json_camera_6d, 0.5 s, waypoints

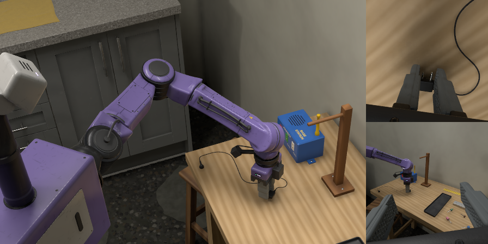R -66 319 1104, 62 -50 60, 75 16 -65, 94. L 239 197 1752, 8 75 65, 54 -58 61, 23. Camera 1339, -8 -75 -65
{"right": {"position": [-0.066, 0.319, 1.104], "rotation": [-0.228, -0.853, -0.470, 0.748, 0.156, -0.645], "gripper": 0.094}, "left": {"position": [0.239, 0.197, 1.752], "rotation": [-0.836, -0.303, 0.458, 0.542, -0.582, 0.606], "gripper": 0.023}}

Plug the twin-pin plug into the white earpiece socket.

{"right": {"position": [-0.066, 0.319, 1.104], "rotation": [-0.227, -0.852, -0.471, 0.748, 0.157, -0.645], "gripper": 0.094}, "left": {"position": [0.244, 0.196, 1.754], "rotation": [0.052, -0.660, 0.749, 0.995, -0.027, -0.094], "gripper": 0.000}}
